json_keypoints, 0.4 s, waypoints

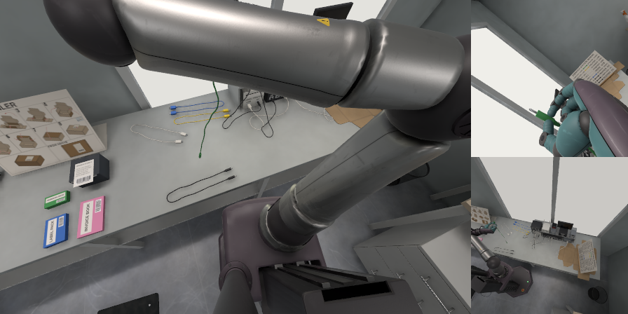R 413 127 687, 100 -6 -2, -6 -100 0, 0, tips 18 36 106, 19 56 108, 7 45 62, -10 43 56, -22 42 51. Base. Head -6 61. Camera 7 147 753, 48 -6 -87, -11 -99 0
{"arm": {"points": [292.8, 133.6, 688.6, 413.2, 136.6, 686.8, 412.0, 116.6, 686.8], "thumb": [18.0, 35.7, 106.2], "index": [18.6, 55.8, 108.0], "middle": [6.7, 45.3, 62.4], "ring": [-9.9, 43.3, 55.9], "little": [-21.7, 41.9, 51.1]}, "base": [0.0, 0.0, 0.000], "head": [-0.111, 1.061]}

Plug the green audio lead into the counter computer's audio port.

{"arm": {"points": [291.1, 131.6, 689.3, 411.4, 134.7, 687.5, 410.3, 114.8, 687.6], "thumb": [18.0, 41.5, 103.4], "index": [19.6, 49.4, 103.9], "middle": [6.6, 45.4, 63.2], "ring": [-10.1, 43.2, 55.9], "little": [-21.3, 41.9, 51.2]}, "base": [-20.2, -81.2, -0.002]}
